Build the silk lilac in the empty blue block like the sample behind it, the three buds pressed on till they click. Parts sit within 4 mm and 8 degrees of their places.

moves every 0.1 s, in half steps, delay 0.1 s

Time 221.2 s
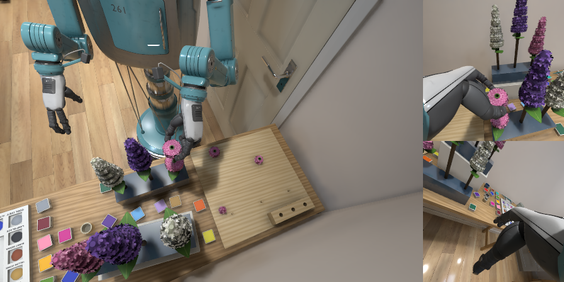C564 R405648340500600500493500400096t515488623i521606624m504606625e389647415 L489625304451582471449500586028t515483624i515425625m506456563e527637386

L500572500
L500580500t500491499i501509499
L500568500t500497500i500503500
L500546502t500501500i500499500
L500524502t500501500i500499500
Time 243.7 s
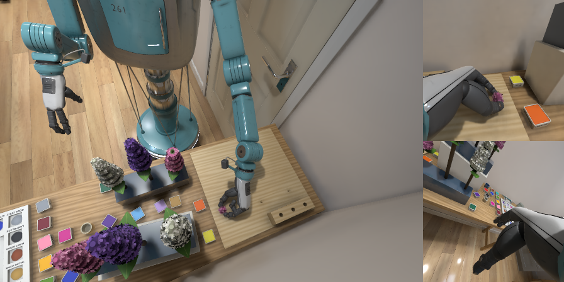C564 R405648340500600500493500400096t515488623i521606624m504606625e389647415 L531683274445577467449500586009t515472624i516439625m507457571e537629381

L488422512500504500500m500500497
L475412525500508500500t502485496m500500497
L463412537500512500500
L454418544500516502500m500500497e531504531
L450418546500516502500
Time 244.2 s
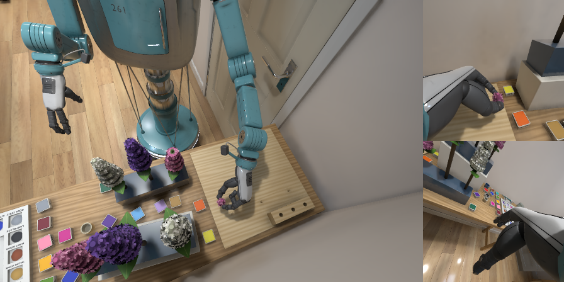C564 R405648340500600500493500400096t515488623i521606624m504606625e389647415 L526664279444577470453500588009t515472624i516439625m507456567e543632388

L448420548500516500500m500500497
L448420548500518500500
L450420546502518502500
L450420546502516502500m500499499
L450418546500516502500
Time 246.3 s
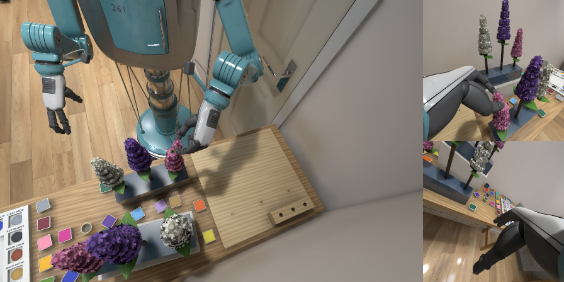C564 R405648340500600500493500400096t515488623i521606624m504606625e389647415 L492621305437577488481500598009t515472624i516439625m507455563e547628386

L492520498
L500514500
hold
hold
hold
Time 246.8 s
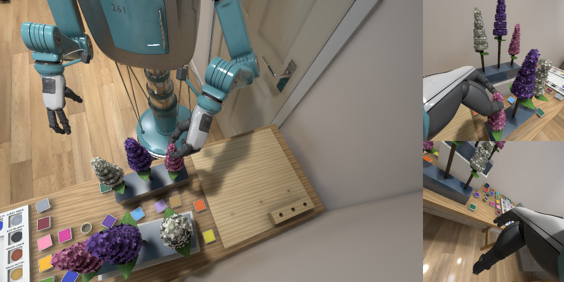C564 R405648340500600500493500400096t515488623i521606624m504606625e389647415 L489625304437577488481500598009t515472624i516439625m507455563e545630387

L500506500
L500510500
L500512500
L500512500
L500514500
L500516500500500500500
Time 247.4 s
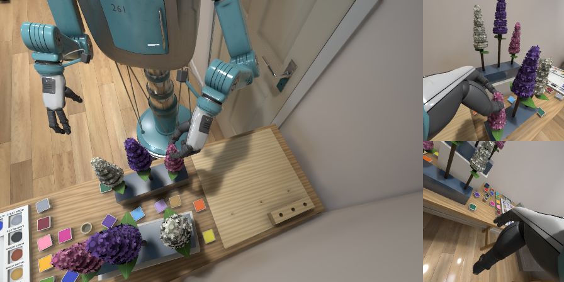C564 R405648340500600500493500400096t515488623i521606624m504606625e389647415 L489627304437576488481500598010t516472624i516439625m507455563e545631388

L500516500i501513496
hold
L500512500
hold
hold
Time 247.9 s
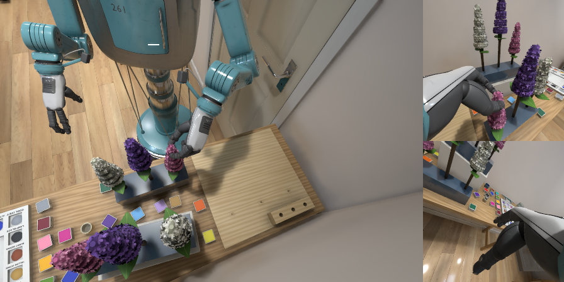C564 R405648340500600500493500400096t515488623i521606624m504606625e389647415 L489627304436576487482501598009t518471624i515439625m507455563e545631388

L500504500t499493498i501507498
L500498500t499500500i500501500
L500498500t500501500i500499500
L500498500t500501500i500498500
Lt500502500i500498500
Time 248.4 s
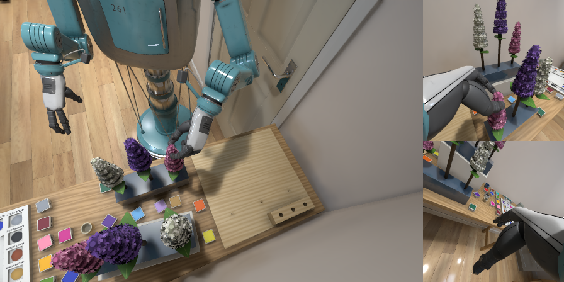C564 R405648340500600500493500400096t515488623i521606624m504606625e389647415 L489627304437576488481500598011t518473624i515438625m507455563e545631388

Lt500502500i500498500
Lt500503500i500497500
Lt499502500i500496500m500501503
L504500500t498501500i500496500m500500506
L510498502t498500500m500500506
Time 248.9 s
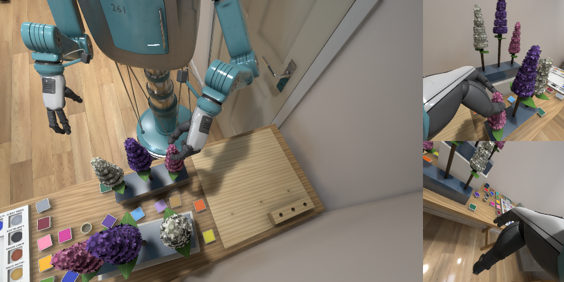C564 R405648340500600500493500400096t515488623i521606624m504606625e389647415 L489627304437577488481500598016t518476624i515433625m507456564e545631388

L518496503m500500506
L526494505t499500500m500500502
L536494505m499500502
L544492508m499500502
L548490508
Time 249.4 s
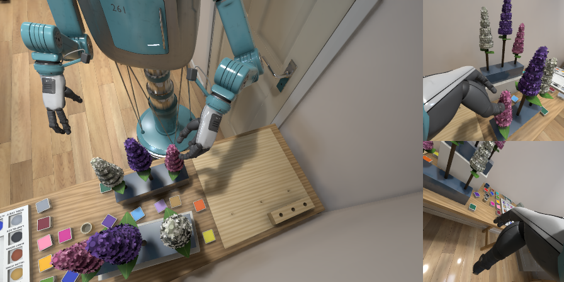C564 R405648340500600500493500400096t515488623i521606624m504606625e389647415 L497625306437576488481500598018t516476624i515431625m506456571e550629390

L548490510t500501500i500499500m500500502
L544492508t500506500i500493500m500500502
L536494505t500512500i500488500
L528496505t500513500i500487500
L520498503
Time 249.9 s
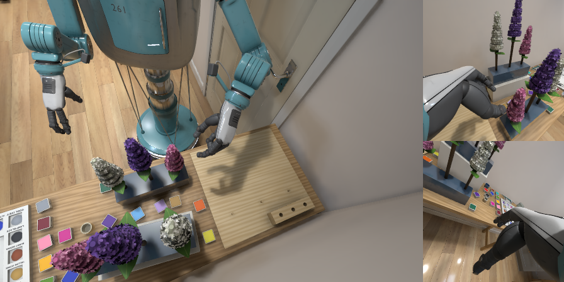C564 R405648340500600500493500400096t515488623i521606624m504606625e389647415 L507623307437576488481500598029t515483624i515422626m506456574e555628394

L512498500
hold
hold
hold
hold
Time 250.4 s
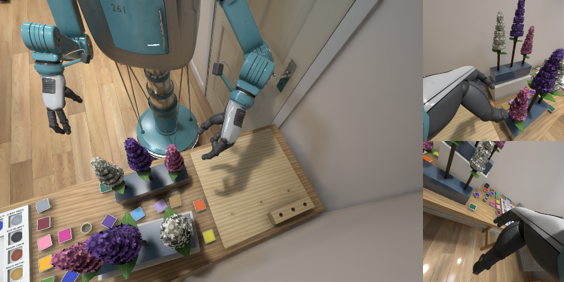C564 R405648340500600500493500400096t515488623i521606624m504606625e389647415 L509623308437577488481500598039t515490624i515416626m506456574e557627395

hold
hold
hold
hold
hold
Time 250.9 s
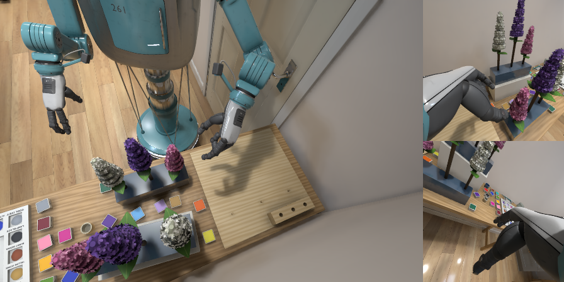C564 R405648340500600500493500400096t515488623i521606624m504606625e389647415 L509623308437577488481500598039t515490624i515416626m506456574e557627395

done
